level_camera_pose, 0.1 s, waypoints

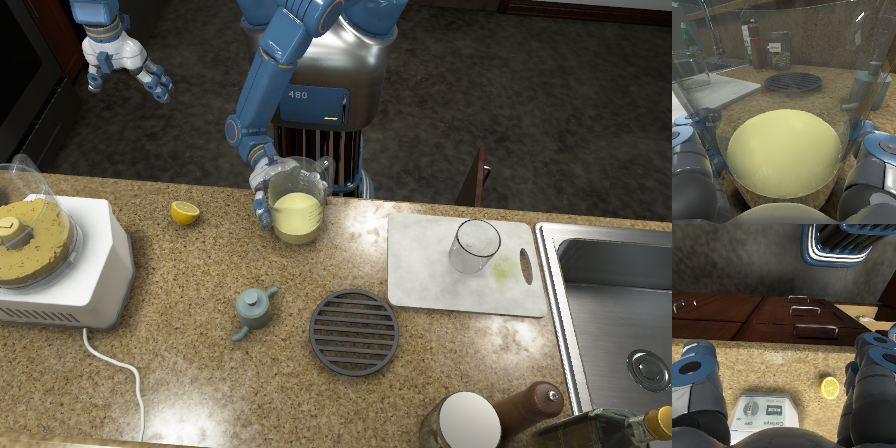R -389 606 712, 0 100 0, 100 0 -7, 115, tips 0 -72 116, 15 70 117, -15 70 117. L -55 719 510, 52 7 -85, -86 -1 -52, 102, tips 0 63 116, 15 -62 118, -15 -60 118. Camera 1238, 3 84 55, 100 -4 0
R403652428500600500600500493115t500500500i500500500m500500500 L486680377552507415414499448102t500500500i500500500m500500500

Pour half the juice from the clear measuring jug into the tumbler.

L486680378552507415415499448087t500477502i500517503m500518501
